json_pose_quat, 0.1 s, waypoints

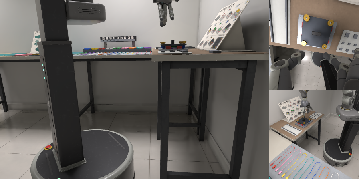R 572 -52 1026, 0 0 -100, -52 -86 0, 60, tips 0 -43 176, 30 125 157, 0 40 178, -30 123 159. Base. Camera -258 -996 909, 52 82 -26, 84 -54 -2
{"arm": {"position": [0.572, -0.052, 1.026], "rotation": [0.001, 0.963, -0.269, 0.000], "gripper": 0.060, "thumb": [0.000, -0.043, 0.176], "index": [0.030, 0.125, 0.157], "middle": [0.000, 0.040, 0.178], "ring": [-0.030, 0.123, 0.159]}, "base": [0.000, 0.000, 0.000]}

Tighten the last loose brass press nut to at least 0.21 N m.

{"done": true}
